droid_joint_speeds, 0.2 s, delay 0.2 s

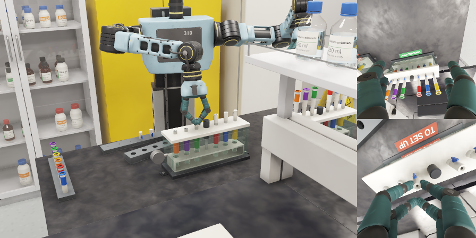R joints 100 14 -101 71 95 -77 -25, 575 -33 179, 18 4 -98, 14 99 7, 5, tips 18 -10 129, 19 12 130, -19 5 127, -19 -4 127. L joints 128 107 -95 121 93 -108 -75, 341 462 292, 26 0 -97, 0 100 0, 112, tips 19 66 131, 19 -66 131, -19 -66 131, -19 66 131. Torso joints 687. Base. Camera 1608 -273 615, -91 16 -38, 18 98 -3

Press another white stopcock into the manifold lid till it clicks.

[0.00, 0.00, 0.00, 0.00, 0.00, 0.00, 0.00, 0.94, -0.001, -0.138, 0.078, 0.000, 0.211, 0.155, 0.000, 0.170, 0.125, 0.000, -0.166, 0.126, 0.00, 0.00, 0.00, 0.00, 0.00, 0.00, 0.00, 0.00, 0.000, 0.000, 0.000, 0.000, 0.000, 0.000, 0.000, 0.000, 0.000, 0.000, 0.000, 0.000, 0.000, 0.000, 0.000, 0.00]
